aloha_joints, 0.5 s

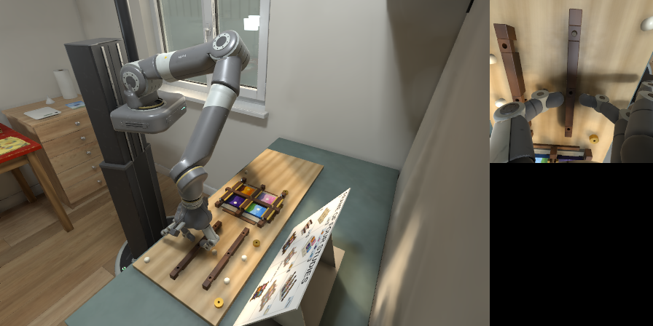R joints 7 69 -49 112 69 53 76, 368 -358 51, 0 0 -100, -95 32 0, 25, tips 0 -25 158, 30 122 159, 0 23 160, -30 125 157. Torso joints 884. Base. Camera 622 -885 729, -15 83 -54, 98 19 1
[0.130, 1.212, -0.853, 1.963, 1.199, 0.920, 1.323, 0.16, 0.000, -0.025, 0.158, 0.030, 0.122, 0.159, 0.000, 0.023, 0.160, -0.030, 0.125, 0.157, 0.884, 0.000, 0.000, 0.000]

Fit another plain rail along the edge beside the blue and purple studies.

[0.138, 1.234, -0.836, 1.951, 1.229, 0.906, 1.314, 0.15, 0.000, -0.023, 0.158, 0.030, 0.126, 0.156, 0.000, 0.021, 0.160, -0.030, 0.124, 0.157, 0.884, 0.000, 0.000, 0.000]
